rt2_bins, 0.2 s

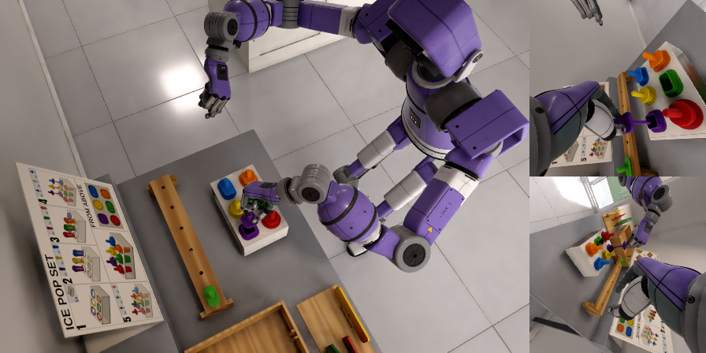R 591 -253 243, 61 1 -79, -1 100 0, 15, tips 15 26 124, 15 68 126, 6 44 74, -10 40 66. L 611 66 195, 51 24 -82, -43 90 0, 3, tips 15 -33 124, 16 -57 125, 7 -45 62, -10 -43 56. Base. Camera 788 426 1234, -23 -38 -90, -89 45 3

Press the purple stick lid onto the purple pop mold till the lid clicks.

0 128 128 128 128 128 128 215 128 128 128 128 128 128 128 128 128 128 128 128 128 127 110 127 128 127 254 128 128 128 128 128 128 128 128 128 128 128 128 128 128 128
